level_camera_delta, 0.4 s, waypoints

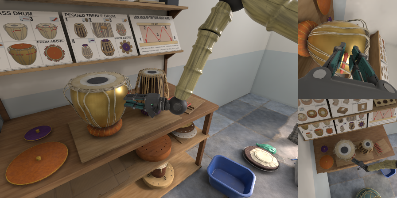R -92 339 638, -98 1 20, 0 -100 3, 21. Base. Camera 581, 0 46 89, 100 -1 0

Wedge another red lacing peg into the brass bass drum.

R573508509496504492500 B500500500
